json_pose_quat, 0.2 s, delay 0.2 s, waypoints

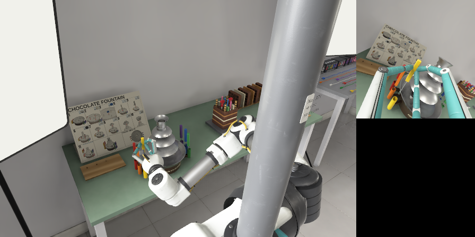R 671 -149 225, 96 -24 -11, -24 -97 0, 8, tips 0 -14 199, 6 7 197, -5 7 197. Base. Camera -152 229 907, 70 -48 -52, -56 -83 1
{"arm": {"position": [0.671, -0.149, 0.225], "rotation": [0.082, 0.738, -0.092, 0.663], "gripper": 0.008, "thumb": [0.000, -0.014, 0.199], "index": [0.006, 0.007, 0.197], "middle": [-0.005, 0.007, 0.197]}, "base": [0.000, 0.000, 0.000]}

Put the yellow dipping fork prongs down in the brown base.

{"arm": {"position": [0.674, -0.149, 0.169], "gripper": 0.000, "thumb": [0.000, -0.003, 0.195], "index": [0.000, 0.000, 0.194], "middle": [0.001, 0.000, 0.194]}}
